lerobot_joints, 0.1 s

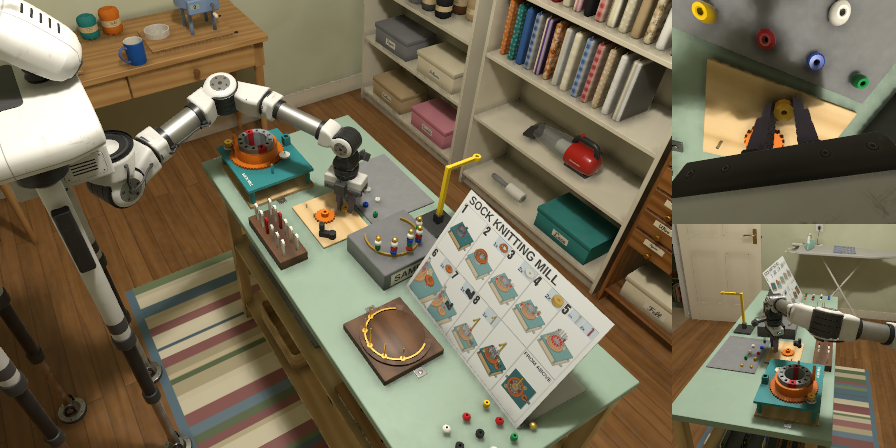R joints -25 105 103 86 74 78 -91, 792 -166 24, 0 0 -100, 56 -83 0, 23. Torso joints 548. Base. Camera 179 -1167 1083, 36 62 -69, 86 -50 0
{"j1.pos": -24.6, "j2.pos": 104.5, "j3.pos": 103.3, "j4.pos": 85.5, "j5.pos": 74.0, "j6.pos": 78.2, "j7.pos": -91.4, "grip.pos": 21, "t1.pos": 547.6, "forward.pos": 0.0, "left.pos": 0.0, "turn_left.pos": 0.0}

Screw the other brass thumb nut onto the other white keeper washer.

{"j1.pos": -24.9, "j2.pos": 105.4, "j3.pos": 102.6, "j4.pos": 85.5, "j5.pos": 73.3, "j6.pos": 79.1, "j7.pos": -91.2, "grip.pos": 14, "t1.pos": 547.7, "forward.pos": 0.0, "left.pos": 0.0, "turn_left.pos": 0.0}
